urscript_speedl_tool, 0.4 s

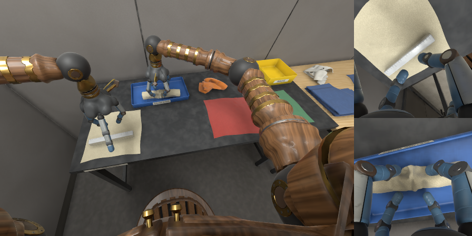R -109 601 648, 0 100 0, -70 0 71, 72, tips 0 -46 179, 47 0 179, 0 46 179, -46 0 179. L -300 522 352, 0 100 -1, 95 0 31, 36, tips 0 28 179, 146 0 157, 0 -28 179, -146 0 157. Base. Head -10 54. Camera 653, 0 81 58, 100 0 0

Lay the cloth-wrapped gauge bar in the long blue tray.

speedl(in_tool([0.001, 0.000, -0.041, 0.00, 0.00, -0.49]), a=5) # right
rq_move(160) # right
set_thumb([0.000, 0.000, 0.000]) # right
set_index([0.000, 0.000, 0.000]) # right
set_middle([0.000, 0.000, 0.000]) # right
set_ring([0.000, 0.000, 0.000]) # right
speedl(in_tool([0.000, 0.000, 0.000, 0.00, 0.00, 0.00]), a=5) # left
rq_move(207) # left
set_thumb([0.000, 0.000, 0.000]) # left
set_index([0.000, 0.000, 0.000]) # left
set_middle([0.000, 0.000, 0.000]) # left
set_ring([0.000, 0.000, 0.000]) # left
set_base([0.000, 0.000, 0.000])
set_head([0.00, 0.00])
